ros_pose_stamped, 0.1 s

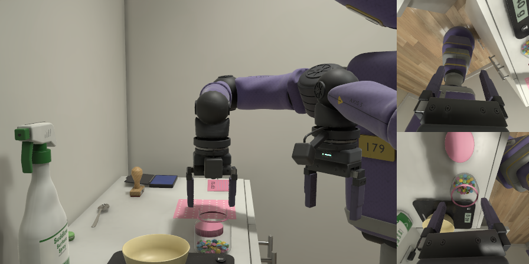R 264 -263 101, 0 -1 -100, -80 59 -1, 68. L 225 -27 142, 0 0 -100, 0 -100 0, 68. Camera 795 326 352, -64 -76 -15, -76 65 0
right_pose: {position: {x: 0.2644, y: -0.2630, z: 0.1011}, orientation: {x: 0.451, y: -0.893, z: 0.004, w: 0.002}}
right_gripper: {position: 0.0680}
left_pose: {position: {x: 0.2252, y: -0.0268, z: 0.1420}, orientation: {x: -1.000, y: 0.000, z: 0.001, w: 0.001}}
left_gripper: {position: 0.0680}

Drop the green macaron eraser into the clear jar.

right_pose: {position: {x: 0.2886, y: -0.2892, z: 0.1152}, orientation: {x: 0.511, y: -0.858, z: 0.052, w: 0.014}}
right_gripper: {position: 0.0620}
left_pose: {position: {x: 0.2252, y: -0.0269, z: 0.1420}, orientation: {x: -1.000, y: 0.000, z: 0.000, w: 0.001}}
